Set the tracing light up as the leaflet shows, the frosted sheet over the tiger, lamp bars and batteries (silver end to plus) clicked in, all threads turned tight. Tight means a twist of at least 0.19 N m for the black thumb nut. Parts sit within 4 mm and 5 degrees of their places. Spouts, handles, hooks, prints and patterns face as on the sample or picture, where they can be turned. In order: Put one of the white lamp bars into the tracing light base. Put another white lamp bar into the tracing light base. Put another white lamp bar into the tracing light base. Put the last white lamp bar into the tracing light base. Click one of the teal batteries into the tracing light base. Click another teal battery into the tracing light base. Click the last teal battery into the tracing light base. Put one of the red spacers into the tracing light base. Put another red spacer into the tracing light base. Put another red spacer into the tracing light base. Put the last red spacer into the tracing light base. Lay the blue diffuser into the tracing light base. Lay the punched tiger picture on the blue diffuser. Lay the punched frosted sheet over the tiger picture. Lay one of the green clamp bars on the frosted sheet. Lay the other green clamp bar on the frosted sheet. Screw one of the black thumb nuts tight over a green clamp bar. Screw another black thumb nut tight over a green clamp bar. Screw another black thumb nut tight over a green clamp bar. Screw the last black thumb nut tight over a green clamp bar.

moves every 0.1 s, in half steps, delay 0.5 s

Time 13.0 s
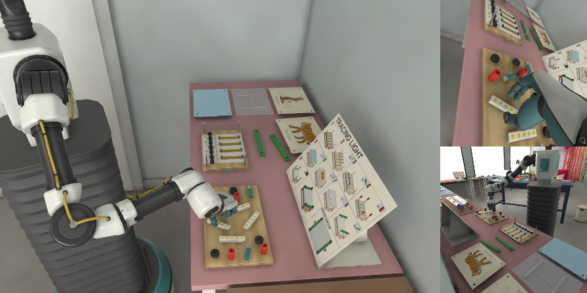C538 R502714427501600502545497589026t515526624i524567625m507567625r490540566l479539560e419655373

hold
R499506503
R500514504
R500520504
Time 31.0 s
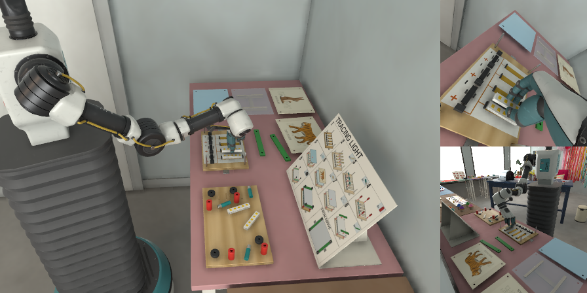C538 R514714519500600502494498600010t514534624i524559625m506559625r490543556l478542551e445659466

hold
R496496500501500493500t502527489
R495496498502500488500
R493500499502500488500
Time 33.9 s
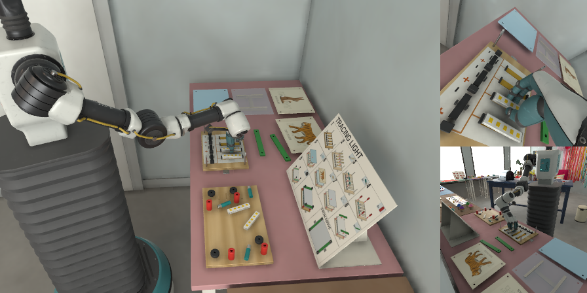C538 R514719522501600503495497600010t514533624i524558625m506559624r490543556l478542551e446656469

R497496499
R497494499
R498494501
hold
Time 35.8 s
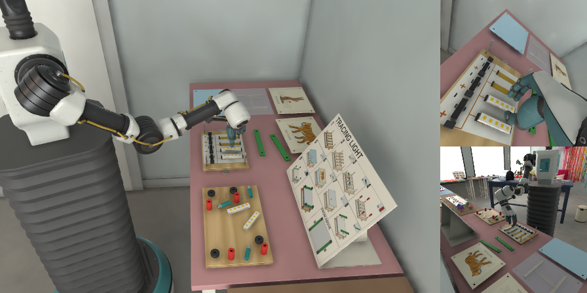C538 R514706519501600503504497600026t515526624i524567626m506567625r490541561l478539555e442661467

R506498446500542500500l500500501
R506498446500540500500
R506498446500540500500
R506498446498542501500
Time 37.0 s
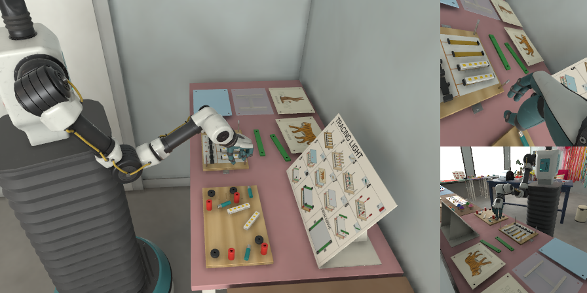C538 R519703484502600502580497560026t515526624i524567626m506568625r490540566l479539559e426678449

R500498459500542500500
R499498461498542501500
R497498462498542501500
R497498462498542501500
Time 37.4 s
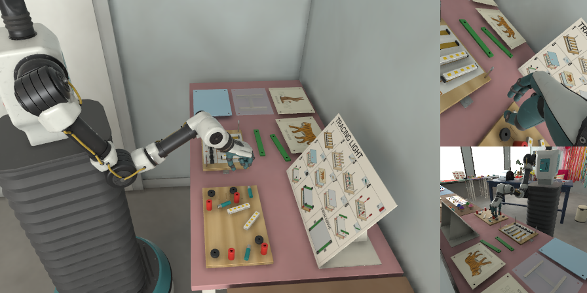C538 R519703475502600501593497536026t515526624i524567626m506568625r490540566l479539559e423679447

R496498465500542500500
R496498465499542498500
R495498467499542498500
R496498469498540501500
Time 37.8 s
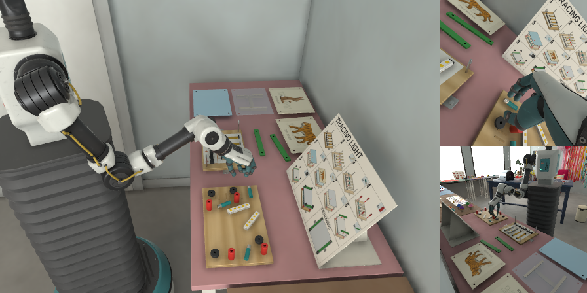C538 R520703468502600500599498511026t515526624i524567626m506568625r490540566l479539559e421680446

R495498472498540501500
R495498472500542500500
R493498473500542500500
R493496473500542500500
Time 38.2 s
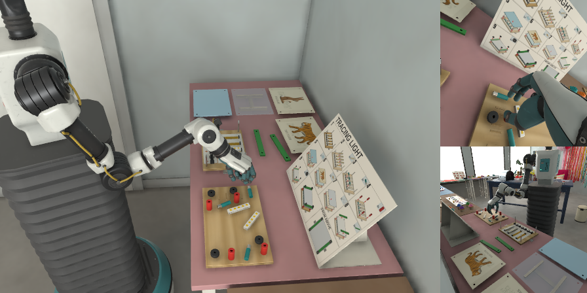C538 R519704460503600500598497479026t515526624i524567626m506568625r490540566l479539559e420681446

R492496475500542500500
R492498475500542500500
R493498477498542501500
R493498477498542501500
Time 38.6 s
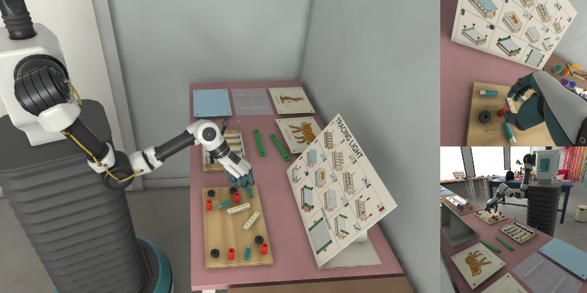C538 R519704455502600499590498456026t515526624i524567626m506568625r490540566l479539559e421680447

R491498478500542500500
R491502478500540500500
R491516478500538500500
R492532482500536500500
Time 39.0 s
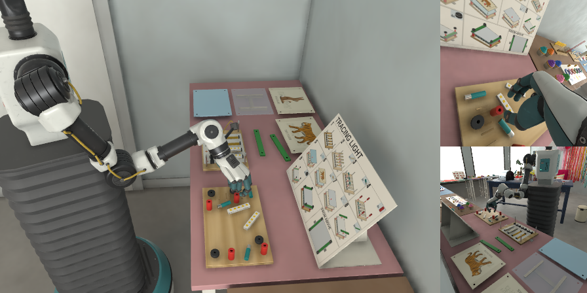C538 R517704449502600499571498430026t515526624i524567626m506568625r490540566l479539559e424679447

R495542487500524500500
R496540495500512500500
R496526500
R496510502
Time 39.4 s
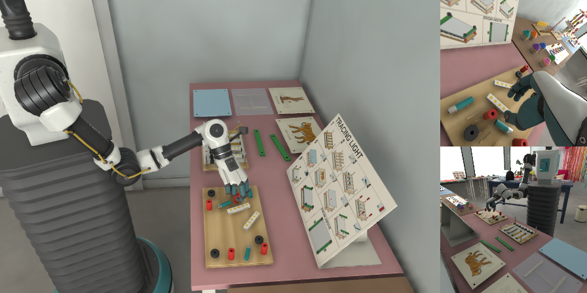C538 R516706444501600498549498413026t515526624i524567626m506568625r490540566l479539559e427677447

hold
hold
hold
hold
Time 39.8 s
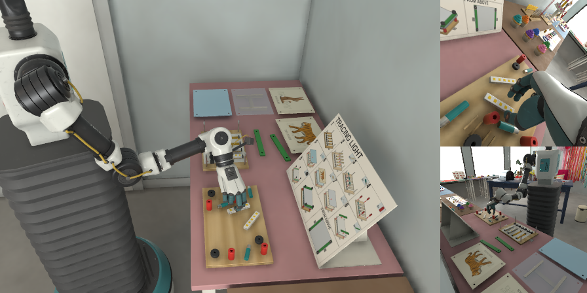C538 R515713442501600498539498408026t515526624i524567626m506568625r490540566l479539559e428677447

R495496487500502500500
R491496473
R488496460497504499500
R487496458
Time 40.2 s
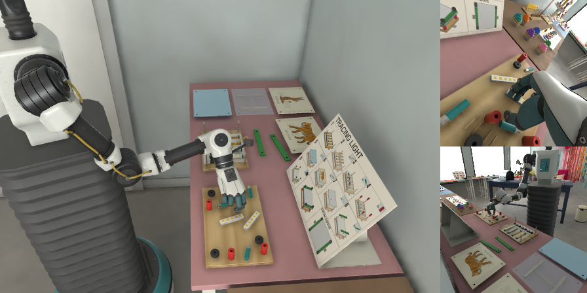C538 R515714442501600498539498408026t515526624i524567626m506568625r490540566l479539559e427677447

R486496460500504500500
R490496470
R492496482500502500500
hold
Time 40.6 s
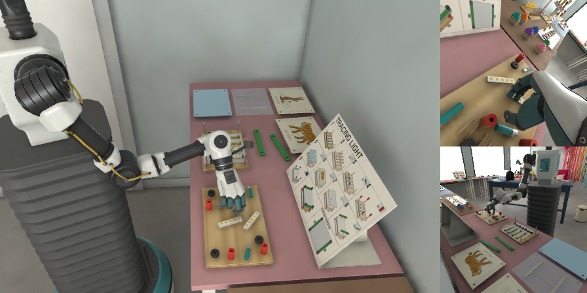C538 R515714439501600498538498408026t515526624i524567626m506568625r490540566l479539559e427678445

hold
hold
R492498492
R489496483
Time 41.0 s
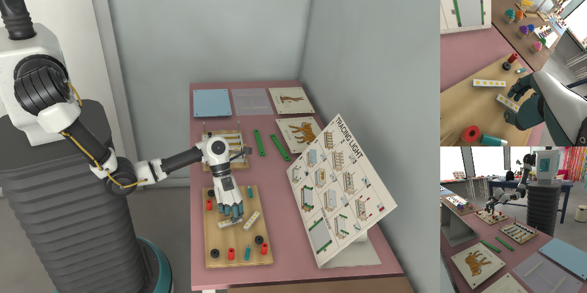C538 R512714431501600498536498407026t515526624i524567626m506568625r490540566l479539559e425680438

R489496483
hold
hold
hold
R499502503
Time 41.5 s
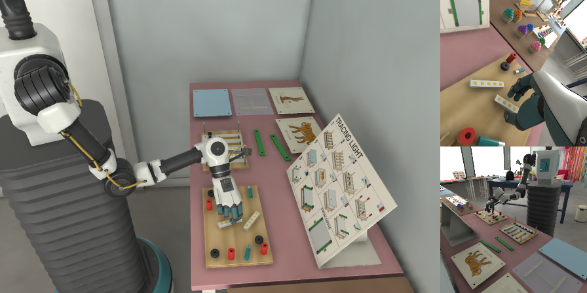C538 R511714430501600498536497407026t515526624i524567626m506568625r490540566l479539559e424680436

R496510502
R496520502500502500500
R496524502
R498520501
R498512501
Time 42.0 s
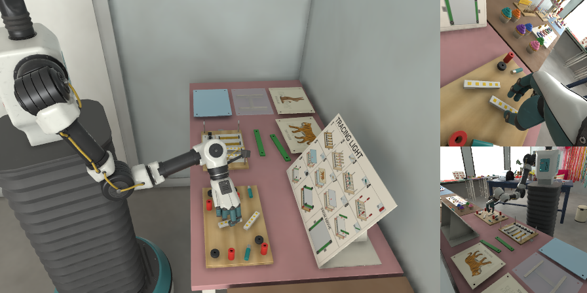C538 R511714428501600498536497407026t515526624i524567626m506568625r490540566l479539559e424680435

hold
hold
Rt500504500i500494499m500496500
hold
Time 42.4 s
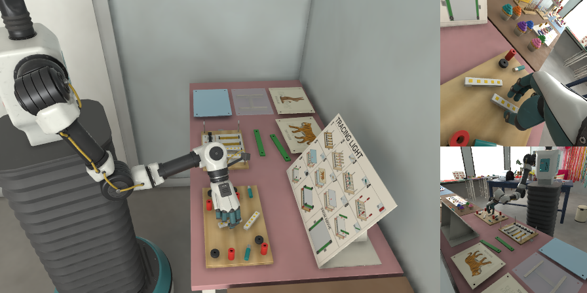C538 R511717428501600498535497406026t515526624i524567626m506568625r490540566l479539559e423680436

Ri500494500m500496500
Rt500505500i500496500m500495500
Ri500496500
Rt500505500i500495500m500495500
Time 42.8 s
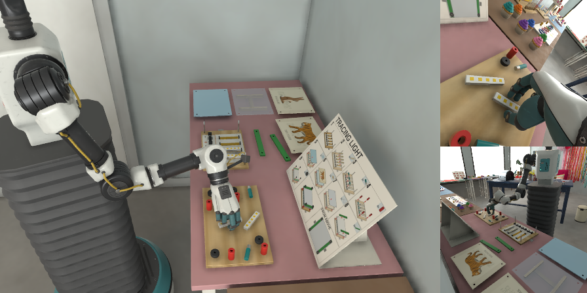C538 R511719428501600498535498406025t515527624i524566626m506567625r490540566l479539559e423681436

Rt500506500i500496500m500495500
Rt500505499i500495500m500495500
Rt500508498i499497499m500498499
Rt501519494i498493497m500494496r500500498l500500498
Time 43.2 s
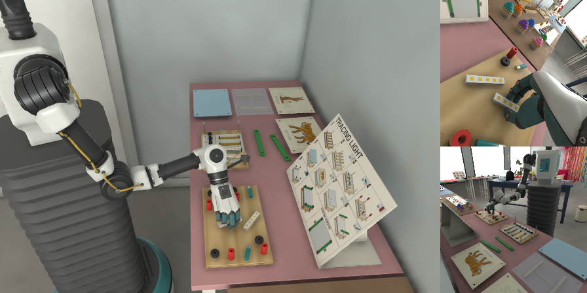C538 R511719429501600498535498406017t515528625i524560625m506562625r490540566l479539559e423681436

Rt503529489i497489495m500490494r500500497
Rt503531487i497487494m499488493l501500497
Rt504530488i497486494m499488494r500500497
Rr500500497l501501498
Rr500500497l501501498
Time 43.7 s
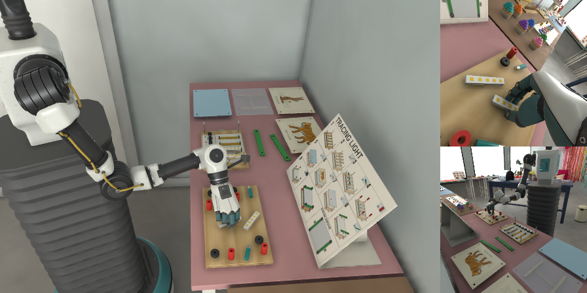C538 R511719428501600498535498406013t515529625i524556626m506558625r490540566l479539559e423681435

Rr500500497l500500498
Rr500500497l500500498
hold
R499492503r500501498l500501498
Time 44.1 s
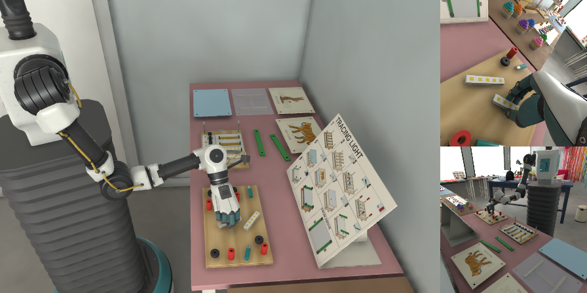C538 R511719428501600498535498406010t515532624i524556625m506557625r490540562l479539556e423681435

R498480505
R497466514
R493460529r499501499l500501499
R490456543
R486456555
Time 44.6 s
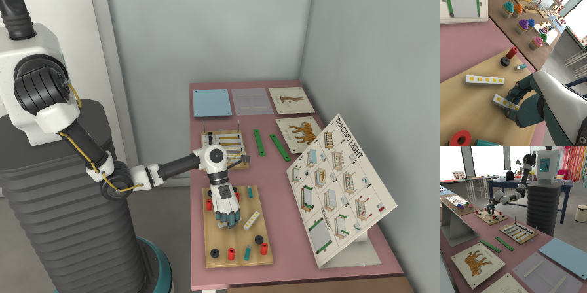C538 R511719428501600498535498406010t515532624i524556625m506557625r491540558l479540553e423681436

R487456557r500501499l500500499
R488464555
R490474539
R493486520
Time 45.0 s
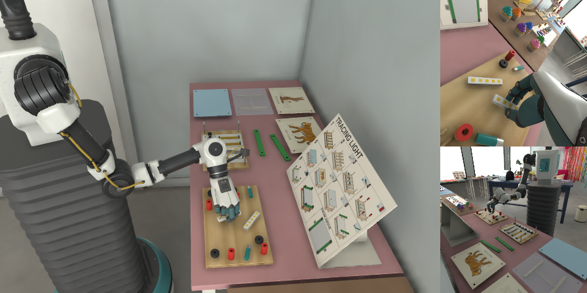C538 R510712433501600498535498407010t515532624i524556625m506557625r490541557l478542552e423680440

hold
hold
hold
hold
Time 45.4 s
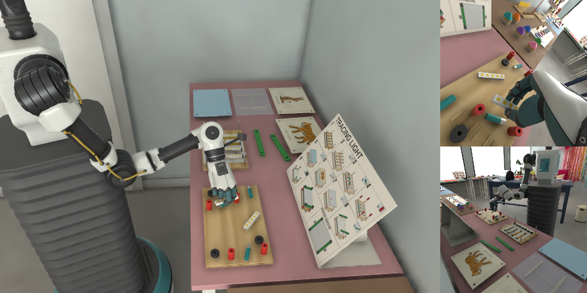C538 R508706442501600498535497406010t515532624i524556625m506557625r490542556l478542551e423679447

B500499504
B501495516
B503489534
B505483550
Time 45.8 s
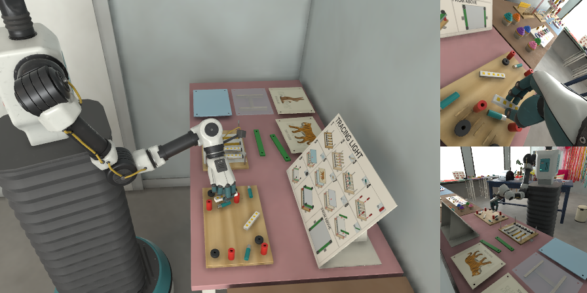C538 R507705444501600498535497406010t515532624i524556625m506557625r490542556l478542551e423679449

R504500498 B506479562
B507477569
B507477568
B507478564
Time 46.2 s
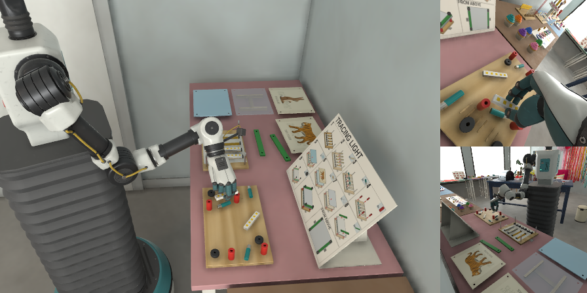C538 R509705449501600498540497408010t515532624i524556625m506557625r490542556l478542551e425679450

B505482554
B503488539
B502494521
hold
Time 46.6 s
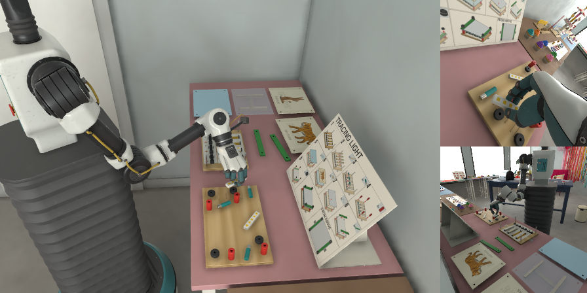C538 R519706467501600498556498417010t515532624i524556625m506557625r490542556l478542551e435679453

hold
R497496499502500499500
hold
hold
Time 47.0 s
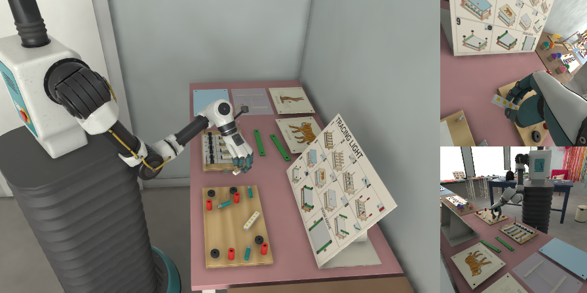C538 R522706480501600498565498424010t515532624i524556625m506557625r490542556l478542551e440679456

hold
hold
hold
R496492502
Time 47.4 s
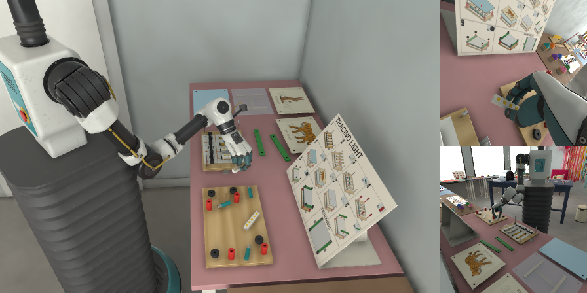C538 R522705481502600498565498424010t515532624i524556625m506557625r490542556l478542551e441679457

R497470503500496500500
R499448507500492500500
R499442520500480500500
R500452532500468500500
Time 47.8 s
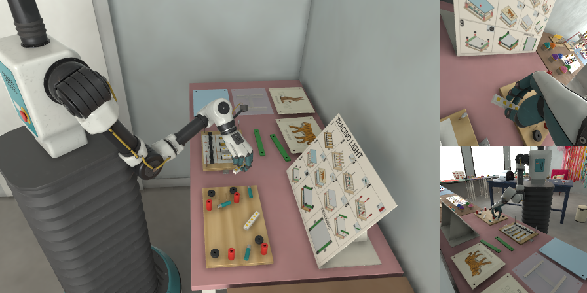C538 R522705480502600499565498424010t515532624i524556625m506557625r490542556l478542551e441679456

R499472539500460500500
R499488539499458498500
R498500538499458498500
R498504538500458500500
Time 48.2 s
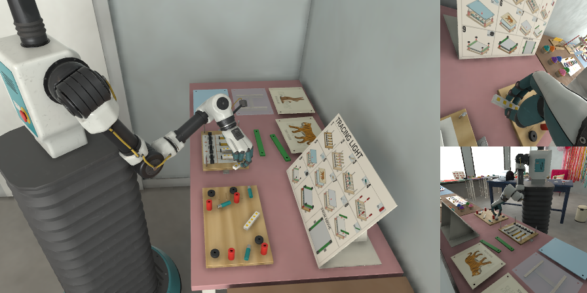C538 R522699481502600499568498427010t515532624i524556625m506557625r490542556l478542551e442678457

R498506538500458500500
R498506538500458500500
R498506538500458500500
R498506538502458499500
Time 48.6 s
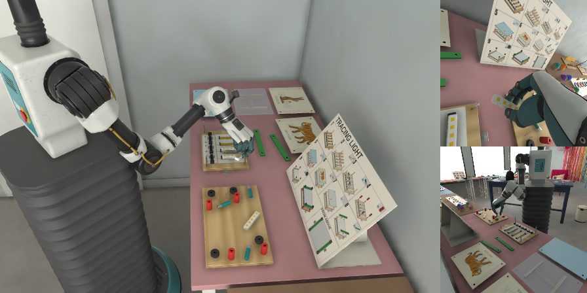C538 R523695489502600499587497450010t515532624i524556625m506557625r490542556l478542551e439678460

R497508536502458499500
R495508535500458500500
R495506535500458500500
R495506535502458499500
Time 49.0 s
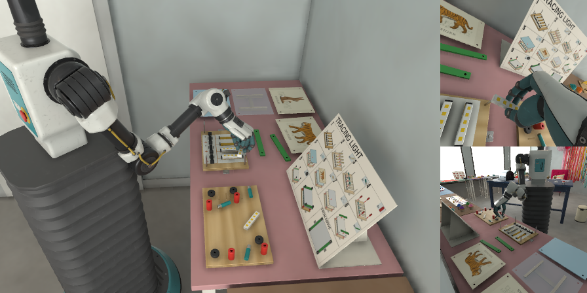C538 R523697497502600499597498477010t515532624i524556625m506557625r490542556l478542551e436678461

R495506535501458497500
R494506533499458498500
R494506533500458500500
R493506531500458500500
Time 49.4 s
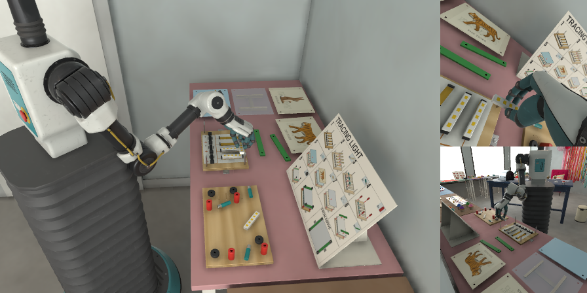C538 R523699504502600500600498505010t515532624i524556625m506557625r490542556l478542551e435679460

R493506529502458499500
R491506530502458499500
R489506531500458500500
R488506529500458500500
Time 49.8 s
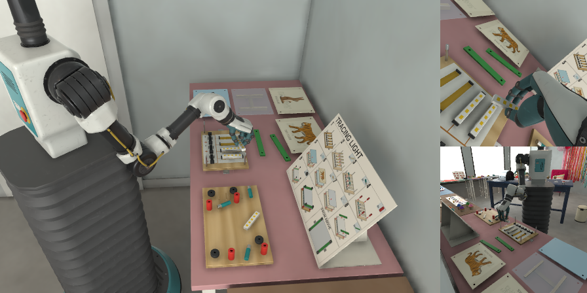C538 R522701510502600500594498534010t515532624i524556625m506557625r490542556l478542551e436679459

R487506527500458500500
R489508526500458500500t505529489i496485494r500501499
R487506527500458500500
R487506527500458500500
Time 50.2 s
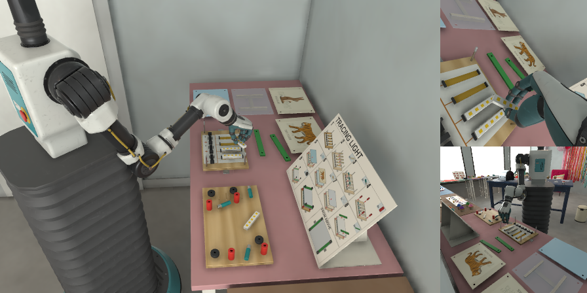C538 R521703516502600501581497559010t515532624i524556625m506557625r490542556l478542551e438679458

R487506525500458500500
R487506525500460500500
R485506526503458501500
R484506524503458501500
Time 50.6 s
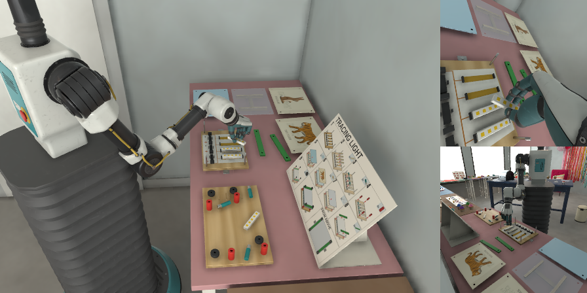C538 R519705522502600501561498579010t516532624i523557626m506557625r490543556l478542551e442678458

R483506522500458500500
R484506524500458500500
R484512524500458500500t502528489i498483493m499489495
R486516523500460500500
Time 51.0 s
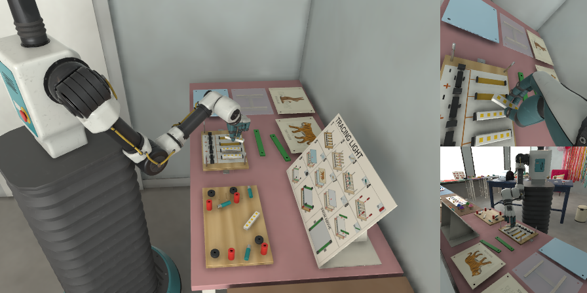C538 R517707527501600502536498593010t516532625i523557626m506557625r490543556l478542551e446676459

R487528516500472500500
R490534508500484500500
R493526503
R496508502502498499500
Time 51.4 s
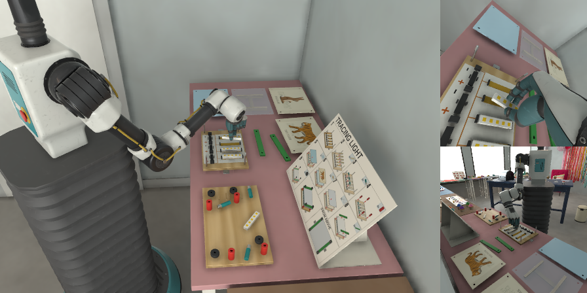C538 R514708531501600502512498599010t516532625i523557626m506557625r490543556l478542551e449674461

hold
hold
R500498500498502496500
R502498499500502494500
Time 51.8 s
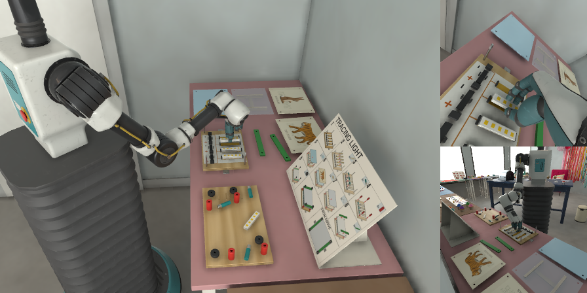C538 R512715534500600502494498600010t515532625i524557626m505558625r490543556l478542551e452672463

R500502500501502491500
R498504501501500493500
R494506500500500496500
R496504500
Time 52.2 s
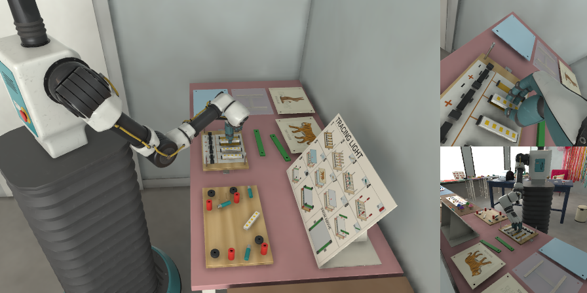C538 R513715534500600503494497600010t515532625i524557626m505558625r490543556l478542551e452672463

R497504499499500507500
R500502500499500513500
R502500499498500512500
hold
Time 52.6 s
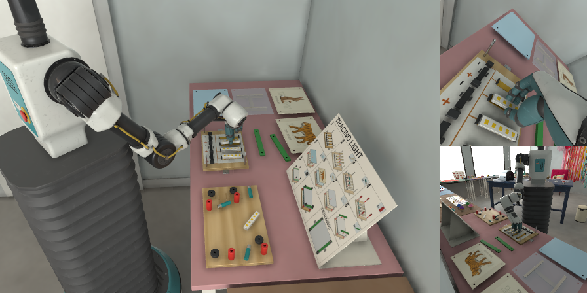C538 R513717534505600503495497600010t515532625i524557626m505558625r490543556l478542551e451673463

hold
hold
hold
hold
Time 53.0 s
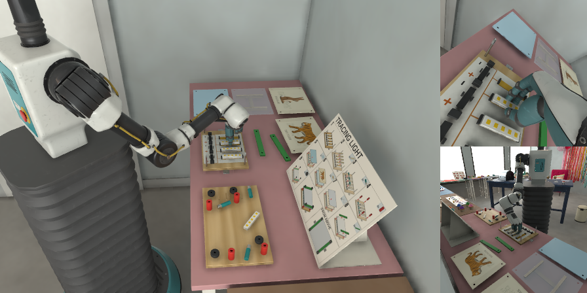C538 R513718534500600502495498600010t515532625i524557626m505558625r490543556l478542551e452672463

R498500501
R498508501
R497514499t502528489
R497520499
R497526499
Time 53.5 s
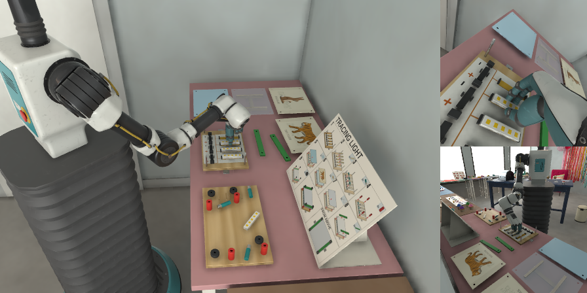C538 R513718534499600502495498600010t515532625i524557626m505558625r490543556l478542551e453671463

R497528499
R497530499t503530488i497486494m500488494
R497526499
R497524499
